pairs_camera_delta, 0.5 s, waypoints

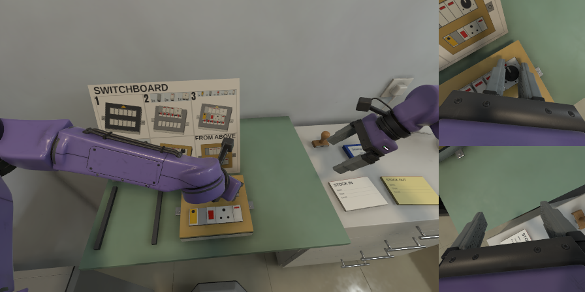R 328 21 535, -49 49 72, 20 -74 64, 94. L 32 107 543, 31 22 92, 82 43 -38, 26. Base. Camera 552, 0 -66 -76

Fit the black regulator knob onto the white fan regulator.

R: position x=+0 y=+0 z=+0 | L: position x=+0 y=+8 z=+9 grip=-26 | base forward=+0 left=+0 turn_left=+0.0
